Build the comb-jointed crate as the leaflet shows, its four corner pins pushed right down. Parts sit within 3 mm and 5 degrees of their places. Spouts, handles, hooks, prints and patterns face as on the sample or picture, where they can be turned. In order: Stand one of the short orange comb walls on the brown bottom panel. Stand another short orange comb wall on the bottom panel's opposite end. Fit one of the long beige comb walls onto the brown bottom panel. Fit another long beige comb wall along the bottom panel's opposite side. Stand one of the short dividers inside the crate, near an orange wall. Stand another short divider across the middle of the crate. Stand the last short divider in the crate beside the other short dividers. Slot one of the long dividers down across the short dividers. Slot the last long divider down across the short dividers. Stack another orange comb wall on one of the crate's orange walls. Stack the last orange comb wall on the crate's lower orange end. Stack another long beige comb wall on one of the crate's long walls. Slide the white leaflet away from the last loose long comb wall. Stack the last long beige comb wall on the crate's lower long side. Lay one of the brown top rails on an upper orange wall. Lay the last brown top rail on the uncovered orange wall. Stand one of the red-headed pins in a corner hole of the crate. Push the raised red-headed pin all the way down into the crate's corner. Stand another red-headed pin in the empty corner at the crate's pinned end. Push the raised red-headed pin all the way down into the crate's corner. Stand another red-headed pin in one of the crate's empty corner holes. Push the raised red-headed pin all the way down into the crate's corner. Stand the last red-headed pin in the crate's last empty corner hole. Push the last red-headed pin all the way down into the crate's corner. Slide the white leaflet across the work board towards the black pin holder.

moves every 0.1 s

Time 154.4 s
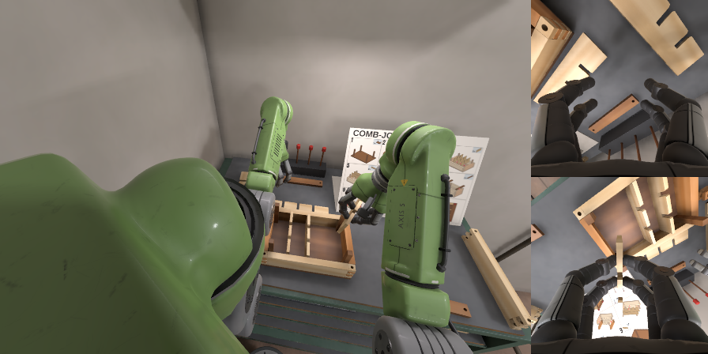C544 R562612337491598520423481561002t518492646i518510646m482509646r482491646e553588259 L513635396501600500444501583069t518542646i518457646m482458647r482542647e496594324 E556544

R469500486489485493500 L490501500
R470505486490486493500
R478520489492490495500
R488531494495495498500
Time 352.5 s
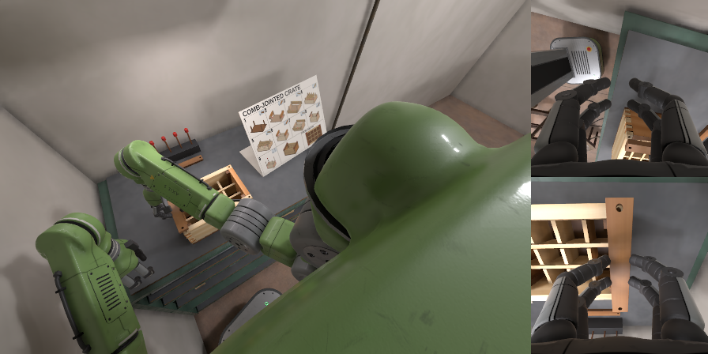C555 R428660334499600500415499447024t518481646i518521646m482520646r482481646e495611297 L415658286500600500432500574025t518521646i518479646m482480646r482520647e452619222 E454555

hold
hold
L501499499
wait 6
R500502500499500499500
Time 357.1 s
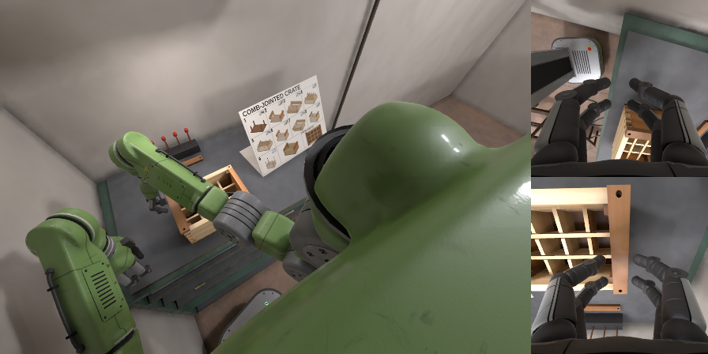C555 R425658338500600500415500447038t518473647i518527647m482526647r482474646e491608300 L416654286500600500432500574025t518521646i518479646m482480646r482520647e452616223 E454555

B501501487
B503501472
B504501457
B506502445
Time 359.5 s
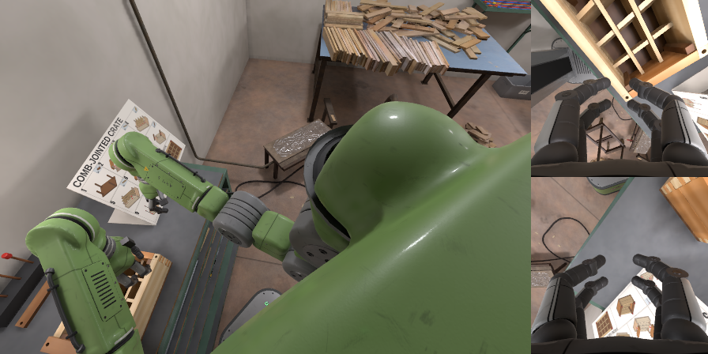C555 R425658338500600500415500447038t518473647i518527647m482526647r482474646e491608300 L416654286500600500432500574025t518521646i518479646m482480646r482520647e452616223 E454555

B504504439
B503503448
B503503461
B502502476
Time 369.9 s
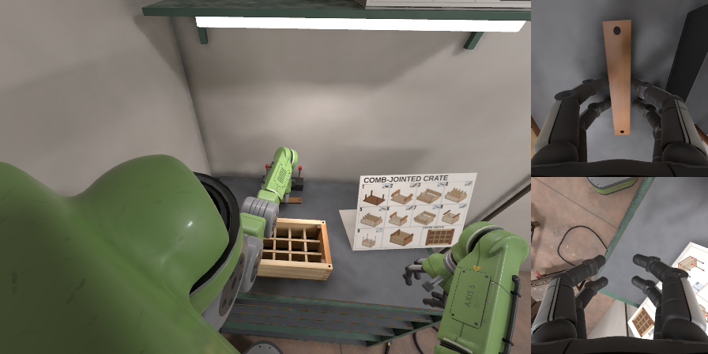C546 R613659300500600500456500590038t518473647i518527647m482526647r482474646e570610238 L523693406500600500509500600027t518522647i518478647m482480646r482528647e499620333 E550546

Lm500499500r500495500
Lm500499500r500495500
Lr500495500
Li500499501r500494500
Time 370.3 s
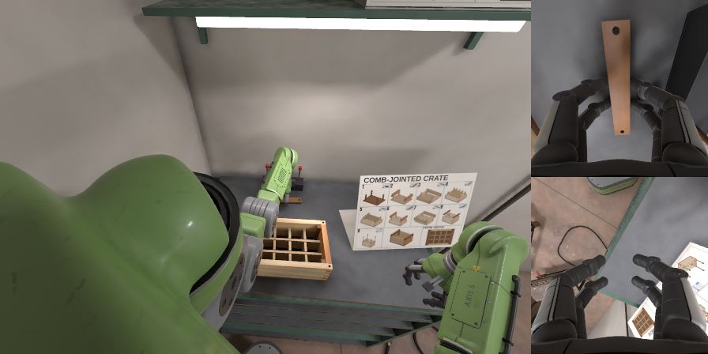C546 R613659300500600500456500590038t518473647i518527647m482526647r482474646e570610238 L523693406500600500509500600029t518522646i518477646m482480647r482525647e499620333 E550546

Lr500494499
Lt500495499i500507499m500508498r500492498
Lt500487495i500520493m500520492r500480492
Lt500480491i500530486m500531485r500469486
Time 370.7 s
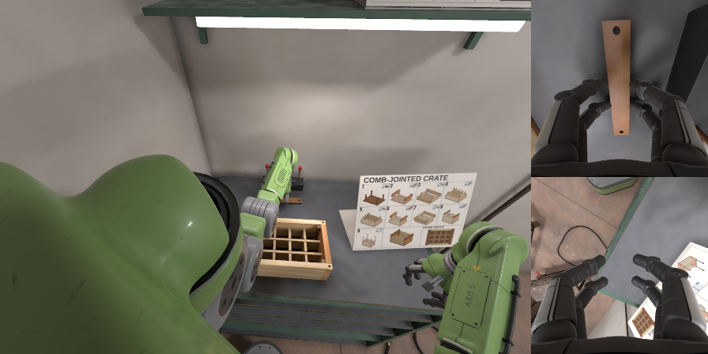C546 R613659300500600500456500590038t518473647i518527647m482526647r482474646e570610238 L523694406500600500509500600025t518519646i518479646m482481646r482522646e499620333 E550546

Lt500479490i500531485m500532484r500467484
Lt500479491i500530486m500531485r500468485
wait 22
L500491498500501500500
L501484495500502500500
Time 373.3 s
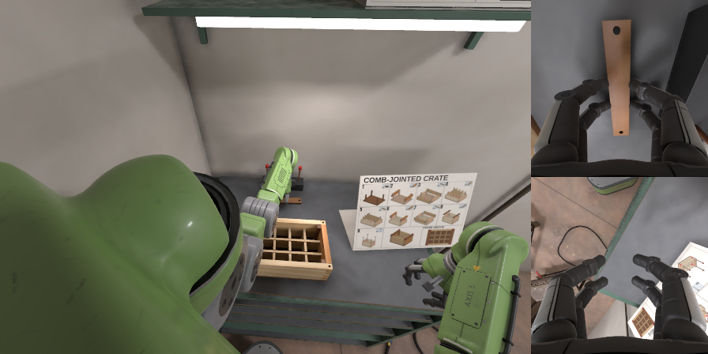C546 R613659300500600500456500590038t518473647i518527647m482526647r482474646e570610238 L523693406500600500510500600024t518519645i518479646m482481646r482521646e499620333 E550546

L504474489500506500500
L508467482500511500500
L512464476500515500500
L514465471500518500500
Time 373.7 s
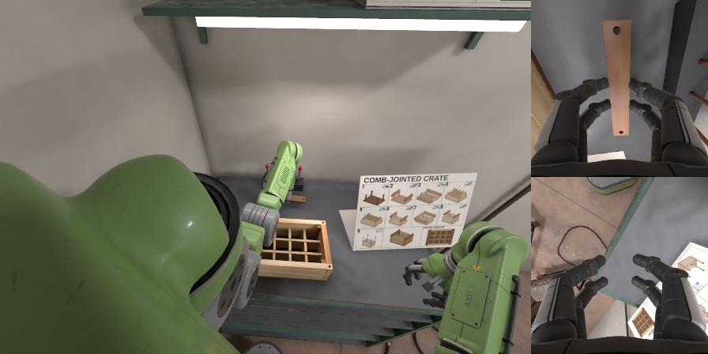C546 R613659300500600500456500590038t518473647i518527647m482526647r482474646e570610237 L526682401500600500521500598024t518519645i518479646m482481646r482521646e499621326 E550546

L515467470499520500500
L515468470499520500500
L515470470499520500500
L515473470499520500500
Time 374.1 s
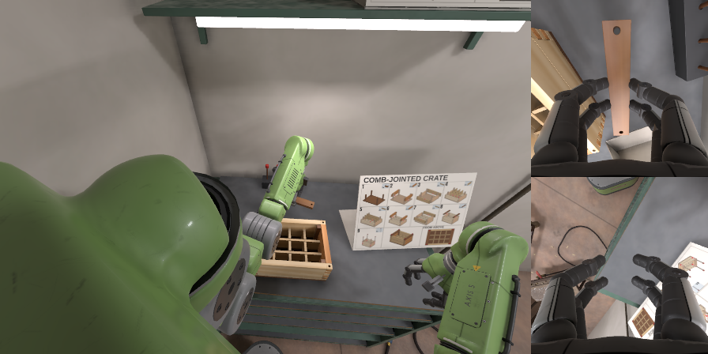C546 R613659300500600500456500590038t518473647i518527647m482526647r482474646e570610238 L532667388501600501550499586024t518519645i518479646m482481646r482521646e500619318 E550546

L515479469499520501500
L515486469499520501500
L515492469499519500500
L514496470500519500500
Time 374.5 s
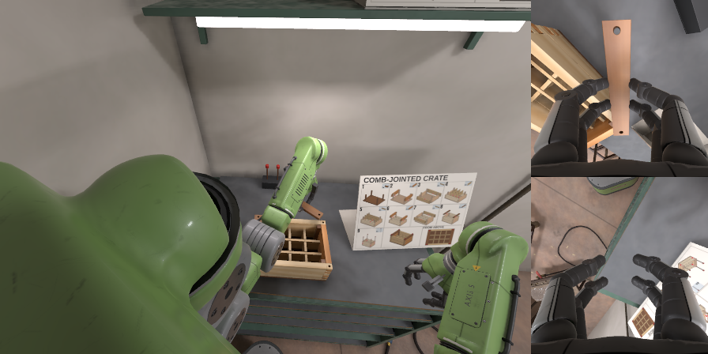C546 R613659300500600500456500590038t518473647i518527647m482526647r482474646e570610238 L539661375500600500573500569024t518519645i518479646m482481646r482521646e500617311 E550546

L514499470500520500500
L514500470499520500500
L515500470499519500500
L515500470500519500500
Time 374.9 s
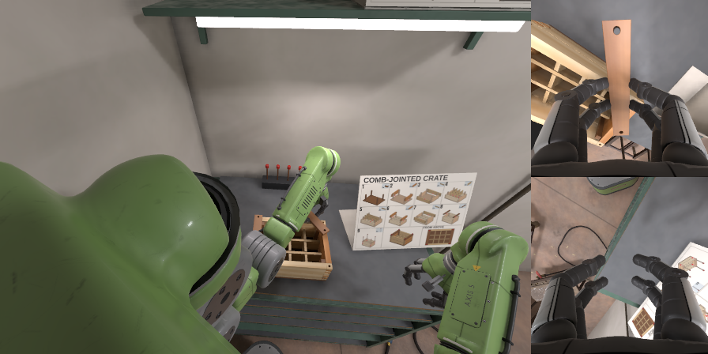C546 R613659300500600500456500590038t518473647i518527647m482526647r482474646e570610238 L544661365500600500588500548024t518519645i518479646m482481646r482521646e500617303 E550546

L514500470500519500500
L514500470499520500500
L514500470499520500500
L514500471500519500500
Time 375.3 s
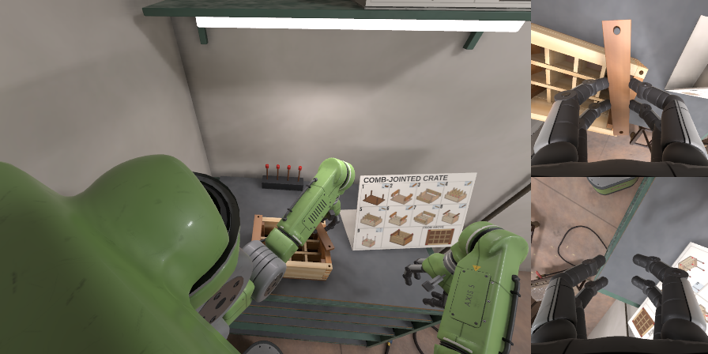C546 R613659300500600500456500590038t518473647i518527647m482526647r482474646e570610238 L551661351499600500598501518024t518519645i518479646m482481646r482521646e499617297 E550546

L513500473500517499500
L511500477499515499500
L508500483499511500500
L505500489500507500500
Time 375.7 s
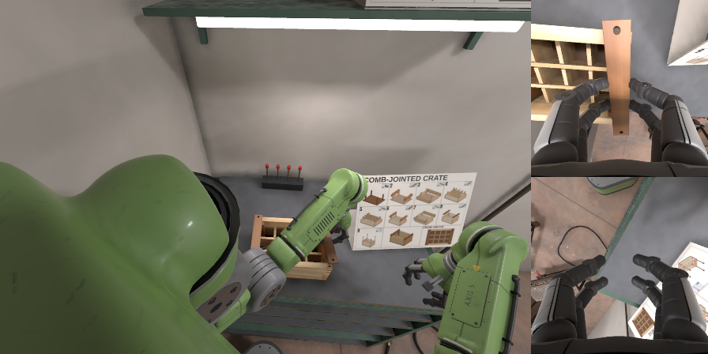C546 R613659300500600500456500590038t518473647i518527647m482526647r482474646e570610238 L556662342500600500600500496024t518519645i518479646m482481646r482521646e499617293 E550546

L502500494
hold
L499499499
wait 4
L499500500
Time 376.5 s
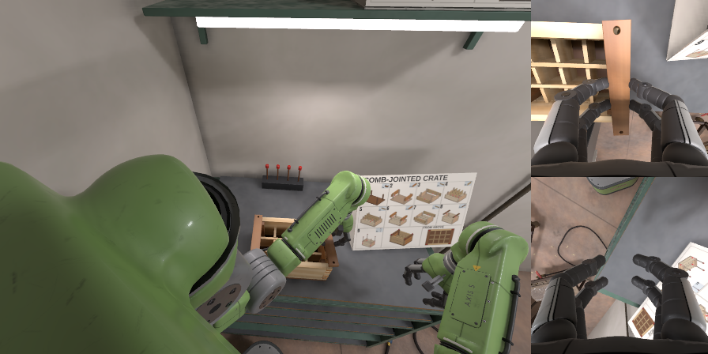C546 R613659300500600500456500590038t518473647i518527647m482526647r482474646e570610238 L557662340500600500600500493024t518519645i518479646m482481646r482521646e498618292 E550546

hold
hold
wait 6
L499499499500502500500i500529487m500531484r500469486
L499499499500504500500
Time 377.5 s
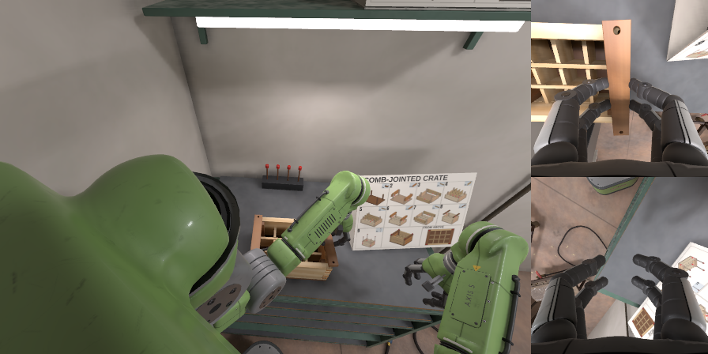C546 R613659300500600500456500590038t518473647i518527647m482526647r482474646e570610238 L556662340500600500600500492024t518519645i518479646m482481646r482521646e498618292 E550546

L498500499500505500500
L498500499500504500500
hold
L500499499500501500500
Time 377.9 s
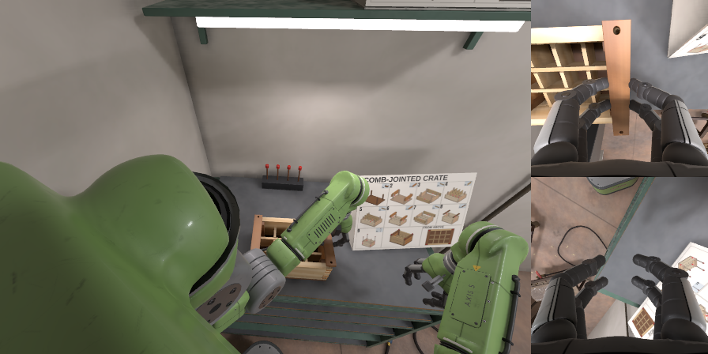C546 R613659300500600500456500590038t518473647i518527647m482526647r482474646e570610238 L556662340500600500599500487024t518519645i518479646m482482646r482521646e498617292 E550546

hold
hold
L499499499
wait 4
L499502499501500500500
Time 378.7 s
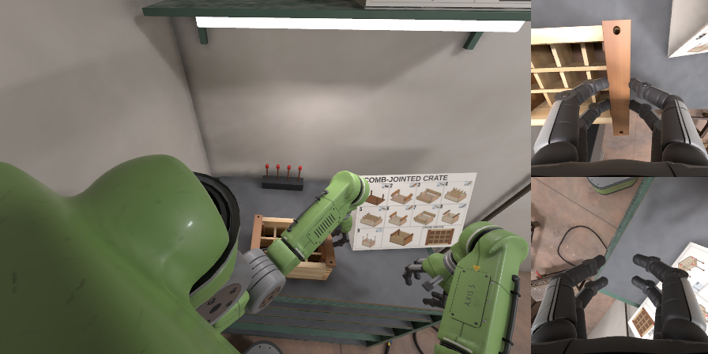C546 R613659300500600500456500590038t518473647i518527647m482526647r482474646e570610238 L556662340500600500599500486024t518519645i518479646m482482646r482521646e498617292 E550546

L499505499
L500507499
L500507499
L500506499
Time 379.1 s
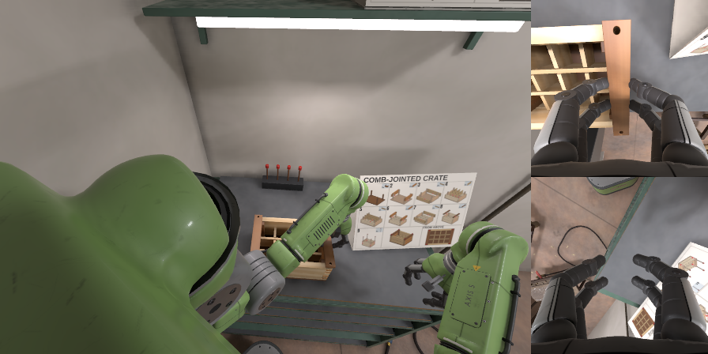C546 R613659300500600500456500590038t518473647i518527647m482526647r482474646e570610238 L556665340500600500599500486024t518519645i518479646m482482646r482521646e498619292 E550546

L499505499
hold
hold
Lt500484494i500522492m500524490r500476491
Lt500494498i500508498m500509497r500491498
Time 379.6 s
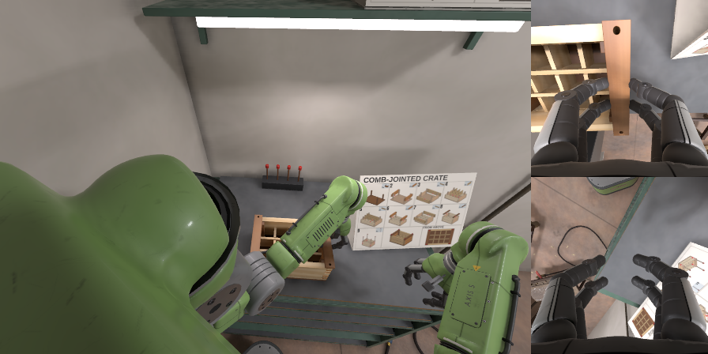C546 R613659300500600500456500590038t518473647i518527647m482526647r482474646e570610238 L556666340500600501599500486024t518519645i518479646m482481646r482521646e498620292 E550546

Lt500501500i500499500m500499500r500501500
Lt500501500m500499500r500501500
Lt500502500i500499500m500499500r500501500
Lt500502500i500498500m500499500r500502500
Lt500503500i500498500m500498500r500503500
Lt500502500
Lm500496500r500501500
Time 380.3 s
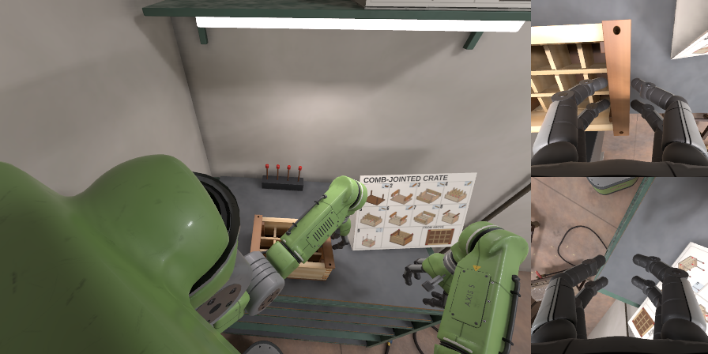C546 R613659300500600500456500590038t518473647i518527647m482526647r482474646e570610238 L556666340500600500599500486033t518524646i518475646m482477646r482526647e498620292 E550546

Lt500502500i500499500
Lm500497500
Lt500502501i500499500
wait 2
L499493499t500495500i500505500m500504500r500495500
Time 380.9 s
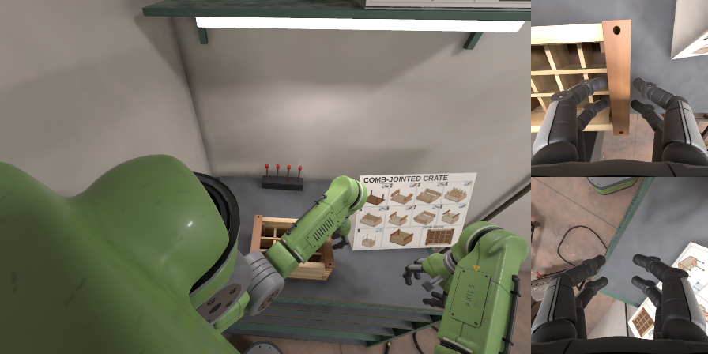C546 R613659300500600500456500590038t518473647i518527647m482526647r482474646e570610238 L556666340500600501599500486036t518526647i518474646m482474646r482526647e498620292 E550546

L499486501500499500500
L497479506500494500500m500504500
L494478512499489500500t500495498i500507498m500507498r500492498
L492484518498485500500t500499500i500501500m500501500r500499500
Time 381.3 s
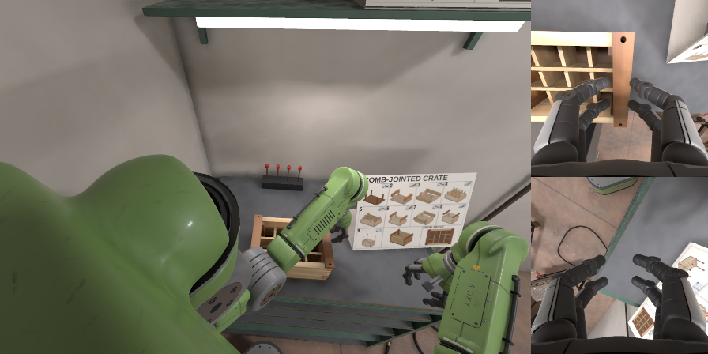C546 R613659300500600500456500590038t518473647i518527647m482526647r482474646e570610238 L555659343500600500600500494025t518521646i518480646m482479646r482520646e499616294 E550546

L491491521497482500500
L491496523498481500500
L490498523498481500500
L490498523498481499500
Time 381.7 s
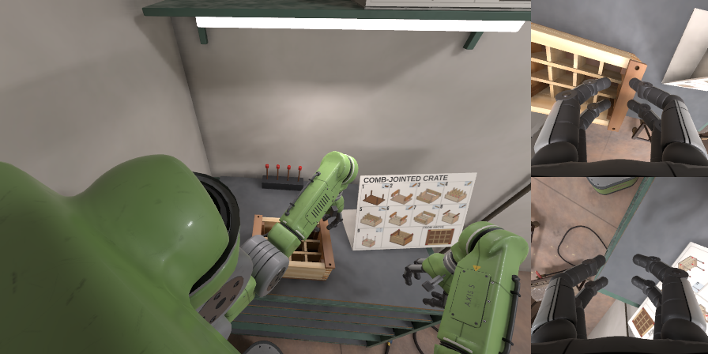C546 R613659300500600500456500590038t518473647i518527647m482526647r482474646e570610238 L551657353501600496598500521025t518521647i518480646m482479646r482520646e501614300 E550546

L490497522498481499500
L490497522498481499500
L490498522498481499500
L490498522498481499500
